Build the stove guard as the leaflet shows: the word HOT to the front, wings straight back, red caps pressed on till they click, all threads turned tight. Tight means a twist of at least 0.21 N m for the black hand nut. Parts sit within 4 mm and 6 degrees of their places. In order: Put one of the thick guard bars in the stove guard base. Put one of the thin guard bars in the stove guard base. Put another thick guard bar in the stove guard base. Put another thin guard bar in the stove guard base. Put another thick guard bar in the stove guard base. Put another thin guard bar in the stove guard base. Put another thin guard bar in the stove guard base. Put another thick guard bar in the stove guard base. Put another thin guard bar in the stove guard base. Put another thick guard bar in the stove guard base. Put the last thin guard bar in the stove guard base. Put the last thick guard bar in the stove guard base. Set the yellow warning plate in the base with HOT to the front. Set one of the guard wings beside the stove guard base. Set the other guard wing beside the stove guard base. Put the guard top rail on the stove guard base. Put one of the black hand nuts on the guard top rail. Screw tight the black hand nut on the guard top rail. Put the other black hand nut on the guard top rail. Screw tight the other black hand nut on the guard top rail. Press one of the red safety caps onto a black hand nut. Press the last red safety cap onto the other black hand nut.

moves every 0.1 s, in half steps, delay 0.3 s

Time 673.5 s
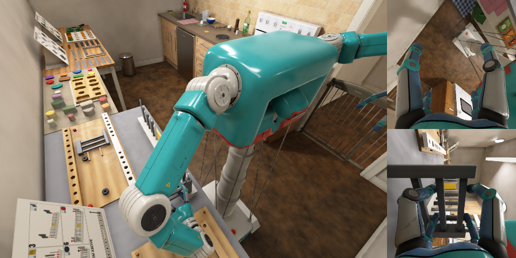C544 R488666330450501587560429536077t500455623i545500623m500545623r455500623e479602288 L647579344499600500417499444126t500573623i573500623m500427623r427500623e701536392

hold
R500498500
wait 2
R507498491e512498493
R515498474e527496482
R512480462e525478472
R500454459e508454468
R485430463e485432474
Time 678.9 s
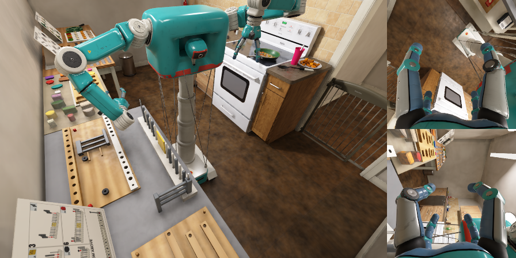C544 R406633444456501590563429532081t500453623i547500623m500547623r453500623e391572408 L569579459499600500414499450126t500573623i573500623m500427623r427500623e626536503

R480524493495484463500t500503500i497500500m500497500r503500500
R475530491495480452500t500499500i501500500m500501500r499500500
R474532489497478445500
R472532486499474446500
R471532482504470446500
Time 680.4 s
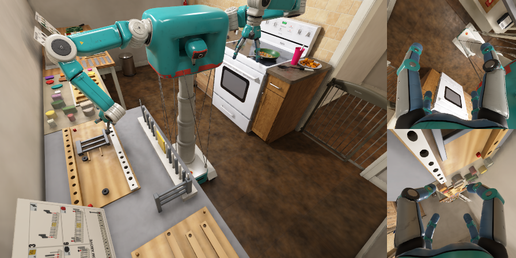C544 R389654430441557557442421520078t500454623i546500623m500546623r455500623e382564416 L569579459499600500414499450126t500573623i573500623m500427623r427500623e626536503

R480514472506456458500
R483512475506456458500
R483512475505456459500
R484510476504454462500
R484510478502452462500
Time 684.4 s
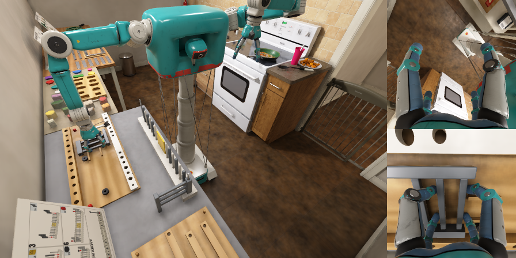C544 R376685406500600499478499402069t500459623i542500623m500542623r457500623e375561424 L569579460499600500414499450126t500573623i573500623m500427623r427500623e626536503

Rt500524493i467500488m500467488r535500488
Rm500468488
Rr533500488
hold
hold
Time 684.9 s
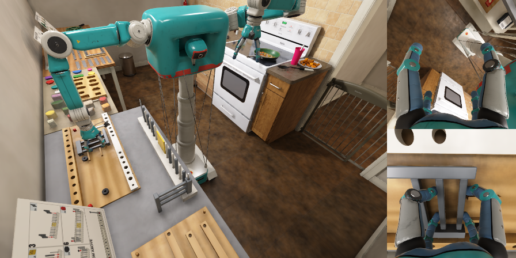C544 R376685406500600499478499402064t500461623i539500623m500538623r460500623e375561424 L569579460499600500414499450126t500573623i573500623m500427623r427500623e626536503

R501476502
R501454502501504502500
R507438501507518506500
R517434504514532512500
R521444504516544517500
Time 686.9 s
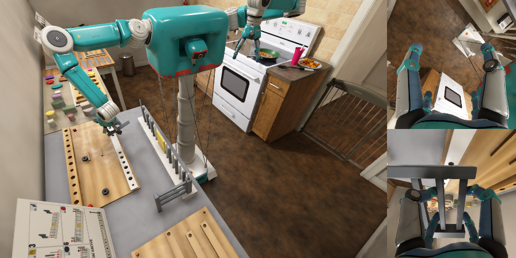C544 R394657419455575548410462477063t500461623i539500623m500538623r460500623e382559416 L569579460499600500414499450126t500573623i573500623m500427623r427500623e626536503

R525464539492530549500
R525464539490530550500i468499489m499469489r533499488
R523464540489530552500i468499489m499469489r533499488
R522462538489528552500i468499489m499469489r533499488
R520462537489526552500i468499489m499469489r533499488
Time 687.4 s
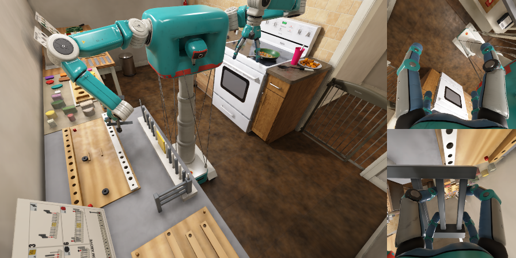C544 R402647431442553563438422509063t500461623i539500623m500538623r460500623e388563410 L569579460499600500414499450126t500573623i573500623m500427623r427500623e626536503

R517464536489526552500i468499489m499469489r533499488
R516466534487524553500i468499489m499469489r533499488e515506489
R516466532487522553500i468498489m499469489r533498488e517504489
R514468529487520553500i468498489m499469489r533498488
R513472527488518555500i468498489m499469489r533498488
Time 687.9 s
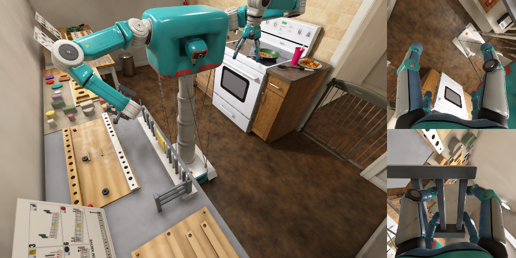C544 R407637440439532573483405527063t500461623i539500623m500538623r460500623e392567407 L569579460499600500414499450126t500573623i573500623m500427623r427500623e626536503

R512476523488516555500i468498489m499469489r533498488
R508480520491514551500i468498489m499469489r533498488
R506492515493510540500i468498489m499469489r533498488
R502502510496506526500i468498489m499469489r533498488
R500502506i468498489m499469489r533498488
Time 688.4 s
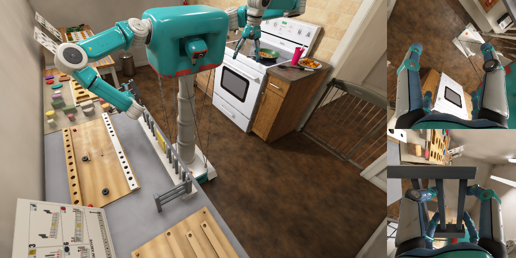C544 R412628449444508582542417537063t500461623i539500623m500538623r460500623e395568405 L569579460499600500414499450126t500573623i573500623m500427623r427500623e626536503

Ri468498489m499469489r533498488
Ri468498489m499469489r533498488
Ri468498489m499469489r533498488
Ri468498489m499469489r533498488
Ri468498489m499469489r533498488
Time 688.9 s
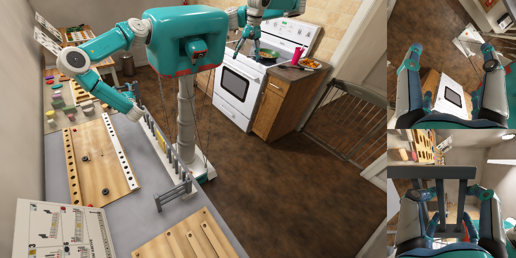C544 R413628451447500585560429537063t500461623i539500623m500538623r460500623e396570404 L569579460499600500414499450126t500573623i573500623m500427623r427500623e626536503

Ri468498489m499469489r533498488
Ri468498489m499469489r533498488
Ri468498489m499469489r533498488
Ri468498489m499469489r533498488
Ri468498489m499469489r533498488
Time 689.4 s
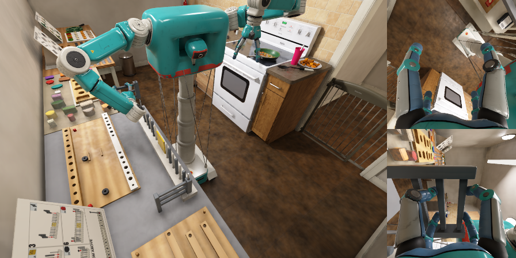C544 R413628451447500585560429537063t500461623i539500623m500538623r460500623e396570404 L569579460499600500414499450126t500573623i573500623m500427623r427500623e626536503

Ri468498489m499469489r533498488
Ri468498489m498469489r533498488
R499498503i468498489m498469489r533498488
Ri468498489m498469489r533498488
Ri468497489m498469489r533497488
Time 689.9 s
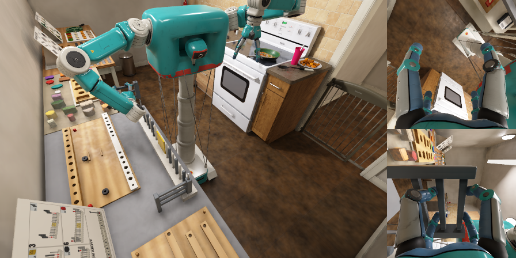C544 R413628451447500585559429537063t500461623i539500623m500538623r460500623e396570404 L569579460499600500414499450126t500573623i573500623m500427623r427500623e626536503

Ri468497489m498469489r533497488
Ri468497489m498469489r533497488
R502498504498502501500i468497489m498469489r533497488
R504502505i468497489m498469489r533497488
R504504505500502500500i468497489m498469489r533497488
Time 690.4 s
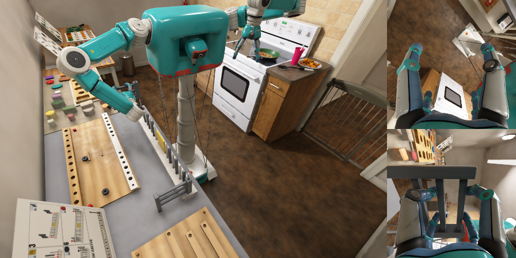C544 R413628451447500585559429537063t500461623i539500623m500538623r460500623e396570404 L569579460499600500414499450126t500573623i573500623m500427623r427500623e626536503

R503506503i468497489m498469489r533497488
R503508503i468497489m498469489r533497488
R501508502i468497489m498469489r533497488
R499508503i468497489m498469489r533497488
R499508503i468497489m498469489r533497488
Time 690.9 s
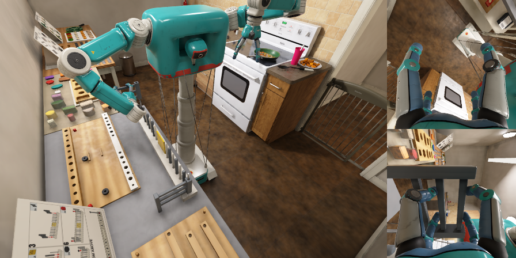C544 R414629452449500586560429536063t500461623i539500623m500538623r460500623e397572404 L569579460499600500414499450126t500573623i573500623m500427623r427500623e626536503

R498508501i468497489m498469489r533497488
R498508501i468497489m498469489r533497488
R498506501i468497489m498469489r533497488
R498506501i468497489m498469489r533497488
R498508501i468497489m498469489r533497488
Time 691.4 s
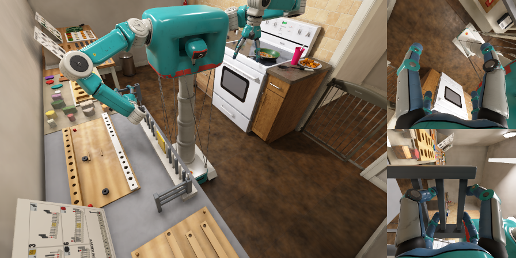C544 R414632452449500586560429536063t500461623i539500623m500538623r460500623e398574404 L569579460499600500414499450126t500573623i573500623m500427623r427500623e626536503

R498508501i468497489m498469489r533497488
R499508503i468497489m498469489r533497488
R499508503i468497489m498469489r533497488
R498508501i468497489m498469489r533497488
R498508501i468497489m498469489r533497488
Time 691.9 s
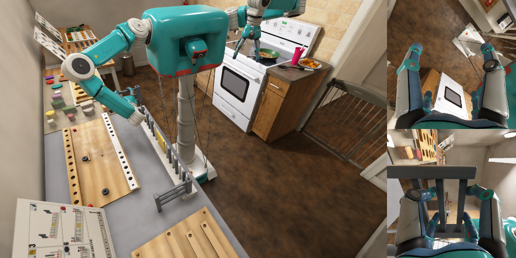C544 R414635452449500586560429536063t500461623i539500623m500538623r460500623e399576404 L569579460499600500414499450126t500573623i573500623m500427623r427500623e626536503

R498508501i468497489m498469489r533497488
R498508501i468497489m498469489r533497488
R499508503i469497489m498469489r533497488
R501510502i468497489m498468489r532497489
R500508500i468497489m498469489r532497489
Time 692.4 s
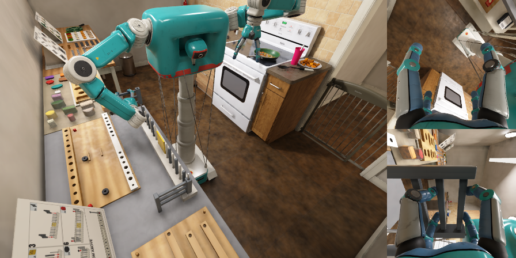C544 R414638452449500586560429536063t500461623i539500623m500538623r460500623e400578404 L569579460499600500414499450126t500573623i573500623m500427623r427500623e626536503

R498506501i468497489m498469489r532497489
R499504503i469497489m498469489r532497489
Ri469497489m498469489r532497489
Ri469497489m498469489r532497489
Ri469497489m498469489r532497489
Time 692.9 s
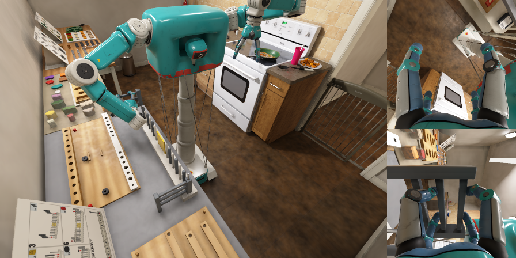C544 R414641452449500586560429536064t500461623i539500623m500538623r461500623e401580403 L569579460499600500414499450126t500573623i573500623m500427623r427500623e626536503

Ri469497489m498469489r532497489
R501508502i469497489m498469489r532497489
R501528502i469497489m498469489r532497489
R501546502i469497489m498469489r532497489
R501556502i469497489m498469489r532497489
R501560502i469496489m498469489r532496489
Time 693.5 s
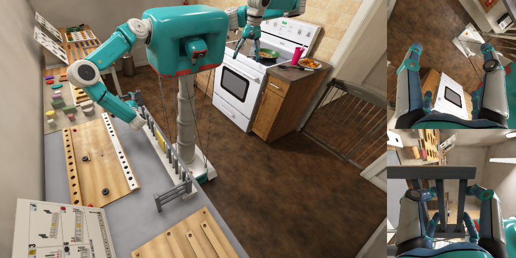C544 R414643452449500586560429536064t500461623i539500623m500538623r461500623e401581403 L569579460499600500414499450126t500573623i573500623m500427623r427500623e626536503

R501562502500498500500i469496489m498469489r532496489
R501552502i469496489m498469489r532496489
R501538502500500500500i469496489m498469489r532496489
R501526502i469496489m498469489r532496489
R501520502i469496489m498469489r532496489
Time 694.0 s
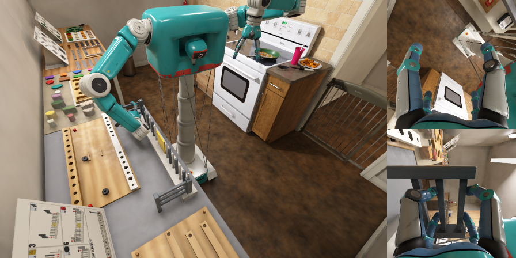C544 R414659452448500585560429536064t500461623i539500623m500538623r461500623e407594405 L569579460499600500414499450126t500573623i573500623m500427623r427500623e626536503

R502514504i469496489m498469489r532496489
Ri469496489m498469489r532496489
R501498502i469496489m498469489r532496489
Ri469496489m498469489r532496489
Ri469496489m498469489r532496489
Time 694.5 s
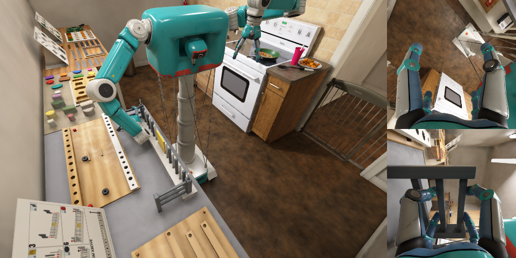C544 R414666452448499586560429536064t500461623i539500623m500538623r461500623e411600407 L569579460499600500414499450126t500573623i573500623m500427623r427500623e626536503

Rt500512497i483498496m499483496r517498496
Rt500501500i499500500m500499500r501500500
Rt500499500i501500500m500501500r499500500
Rt500498500i502500500m500502500r498500500
Rt500497500i503500500m500503500r497500500
R500498500t500495500i505500500m500506500r495500500
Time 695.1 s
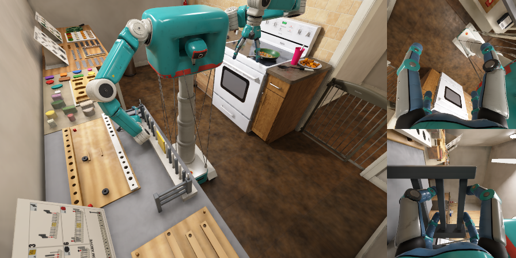C544 R414666452448500586560429536066t500460623i540500623m500539623r460500623e411600407 L569579459499600500414499450126t500573623i573500623m500427623r427500623e626536503

Rt500494500i506500500m500506500r495500500
Rt500496500i503500500m500504500
Rt500499500r499500500
hold
hold
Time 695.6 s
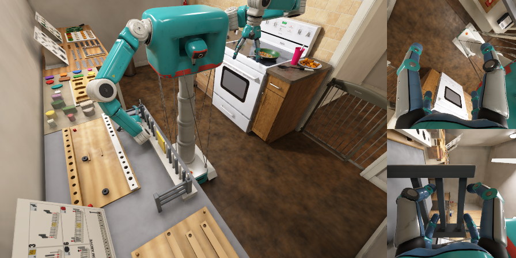C544 R414666452448500586560429536079t500453623i546500623m500546623r454500623e411600407 L569579460499600500414499450126t500573623i573500623m500427623r427500623e626536503

hold
hold
R500498500
R505498491
R516496476
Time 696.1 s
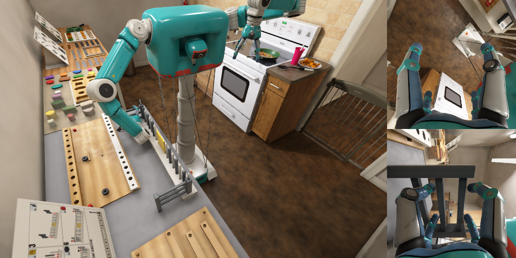C544 R414666452448500586560429536080t500453623i547500623m500547623r453500623e411600407 L569579460499600500414499450126t500573623i573500623m500427623r427500623e626536503

R513482464
R500456459
R485440459491500495500e476434478
R475442461479502487500
R476466462466502480500
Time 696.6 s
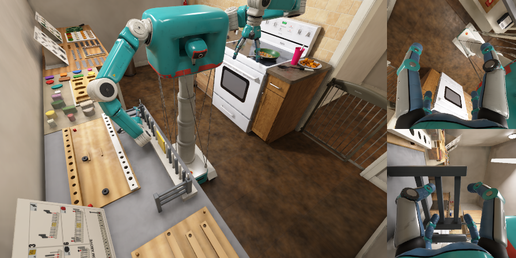C544 R416664446448500586560429536080t500453623i547500623m500547623r453500623e413599405 L569579460499600500414499450126t500573623i573500623m500427623r427500623e626536503

R485502465454500474500
R490522465449500471500
R489528463446500470500
R486528462446498470500
R486524460446498470500
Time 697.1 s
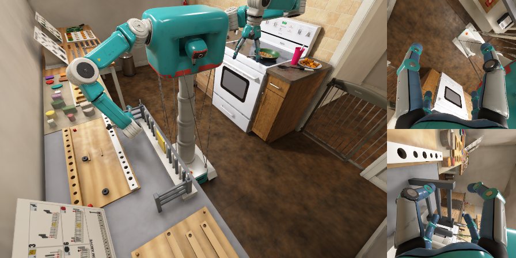C544 R412657434452534581548433557080t500453623i547500623m500547623r453500623e402579403 L569579460499600500414499450126t500573623i573500623m500427623r427500623e626536503

R486520460448500470500
R485516459448498470500
R484514457446498468500
R483514455446498468500
R481512454448498468500
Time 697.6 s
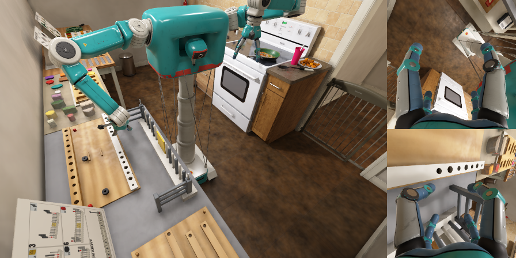C544 R409666423468580552532458585080t500453623i547500623m500547623r453500623e388565410 L569579460499600500414499450126t500573623i573500623m500427623r427500623e626536503

R482512451449496467500
R486518462461496473500
R492530480479498485500
R496528491491500493500
R501514497
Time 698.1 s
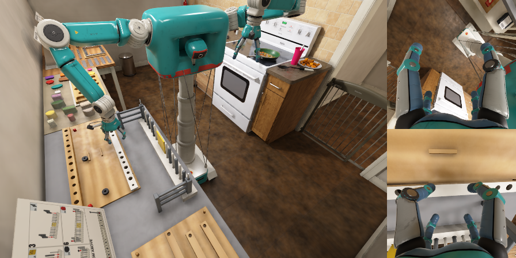C544 R405670408495600506522495597080t500453623i547500623m500547623r453500623e377554422 L569579460499600500414499450126t500573623i573500623m500427623r427500623e626536503

hold
R499498503
hold
hold
hold
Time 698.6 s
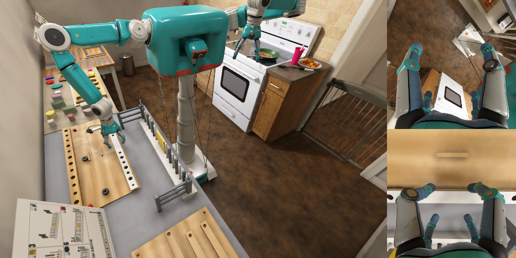C544 R405675406500600500522500598080t500453623i547500623m500547623r453500623e377557422 L569579460499600500414499450126t500573623i573500623m500427623r427500623e626536503

R497498499
hold
hold
hold
Rt500502500i498500500m500498500r502500500
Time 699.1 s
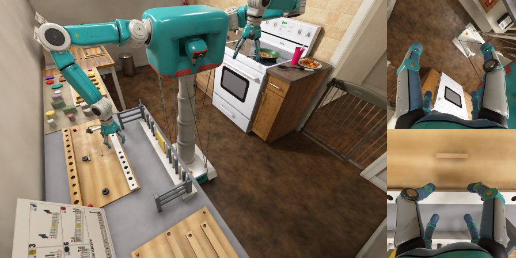C544 R405675406500600500522500598080t500453623i547500623m500547623r453500623e377557422 L569579460499600500414499450126t500573623i573500623m500427623r427500623e626536503

Rt500508499i489500499m500489499r511500499
Rt500503500i497500500m500497500r503500500
Rt500507499i491500499m500491499r509500499
Rt500500501i501500501m500501501r499500501
hold
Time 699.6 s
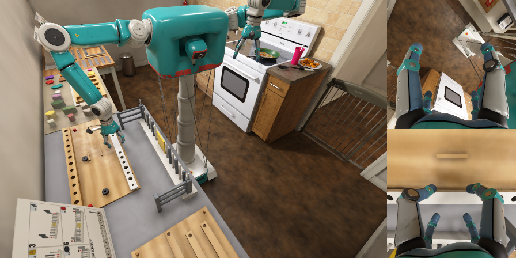C544 R405675406500600500522500598071t500457623i541500623m500542623r458500623e377557422 L569579460499600500414499450126t500573623i573500623m500427623r427500623e626536503

hold
Rm500501500
hold
hold
R502514504
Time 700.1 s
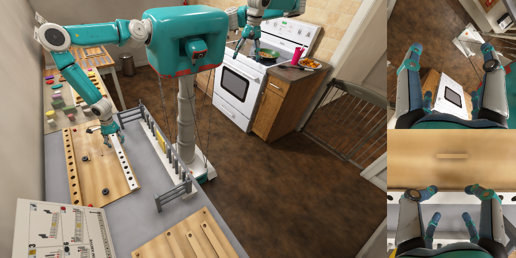C544 R405675406500600500522500598070t500458623i541500623m500541624r459500624e377557422 L569579460499600500414499450126t500573623i573500623m500427623r427500623e626536503

R502530506502500499500
R502536504e514532481
R501530502
R500518500
hold
